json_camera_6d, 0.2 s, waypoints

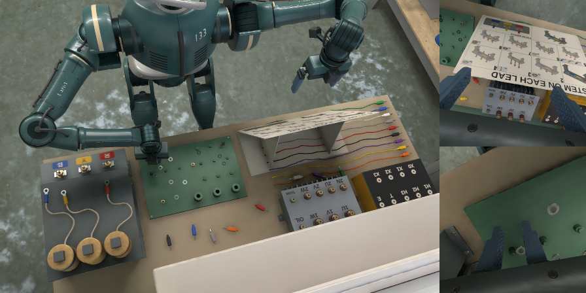R -239 50 1237, -11 37 92, 99 -4 14, 25. L 271 -177 986, -12 38 92, 96 -19 20, 110. Base. Camera 1987, 11 -38 -92
{"right": {"position": [-0.239, 0.050, 1.237], "rotation": [-0.085, -0.927, 0.365, 0.990, -0.037, 0.136], "gripper": 0.025}, "left": {"position": [0.271, -0.177, 0.986], "rotation": [-0.251, -0.904, 0.345, 0.961, -0.190, 0.200], "gripper": 0.110}, "base": [0.000, 0.000, 0.000]}

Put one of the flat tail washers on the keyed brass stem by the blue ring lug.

{"right": {"position": [-0.234, 0.049, 1.227], "rotation": [-0.128, -0.925, 0.359, 0.985, -0.077, 0.152], "gripper": 0.025}, "left": {"position": [0.271, -0.178, 0.986], "rotation": [-0.251, -0.904, 0.345, 0.961, -0.190, 0.200], "gripper": 0.110}, "base": [0.000, 0.000, 0.000]}
